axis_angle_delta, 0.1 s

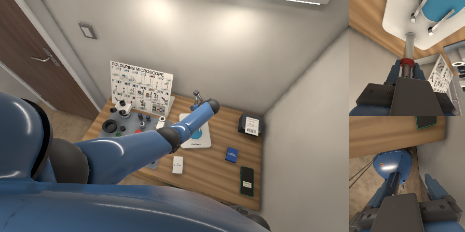R 136 -222 147, 5 0 -100, 0 -100 0, 94. L 659 63 130, 43 38 -81, -66 75 0, 36. Base. Camera 94 20 942, 49 15 -86, 30 -95 0

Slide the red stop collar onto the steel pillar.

right position: 0.0 0.0 0.0
left position: 0.0 0.0 -0.1; rotation: -0.28 0.93 -0.23 0.1; gripper: 4.7
base: 0.0 0.0 0.0
